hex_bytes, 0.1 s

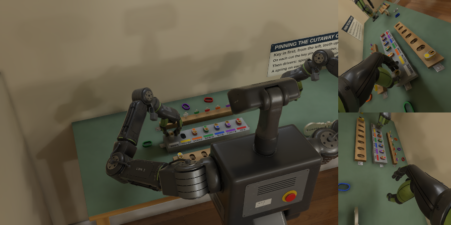R 451 1044 1383, 0 100 0, -95 0 32, 50, tips 15 14 124, 24 79 125, 6 79 125, -10 40 66, -22 39 59. L -33 1135 1280, -1 100 -2, -97 -1 -26, 21, tips 15 -29 124, 24 -65 125, 6 -65 126, -10 -43 56, -22 -42 51. Base. Camera 1998, -2 63 78, 100 4 0

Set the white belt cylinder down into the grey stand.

800800800800800800797800800800800800800800800800800800800800800800800800800800800800BCF8008008008008008008008008008028088177F7803813800800800
